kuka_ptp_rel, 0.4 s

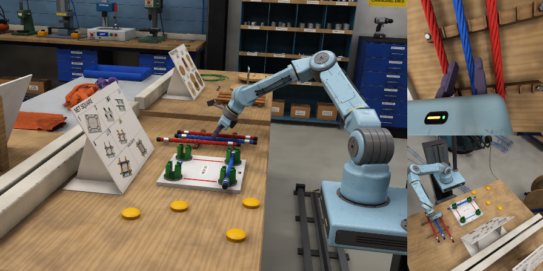R joints 73 59 59 94 127 -33 15, 595 -346 46, 55 1 -84, 0 -100 -1, 32. Torso joints 522. Camera 388 1427 616, 14 -94 -31, -99 -16 4

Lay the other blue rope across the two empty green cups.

PTP_REL {A1 -1.82, A2 1.25, A3 -1.71, A4 -1.03, A5 -1.59, A6 1.33, A7 0.74}
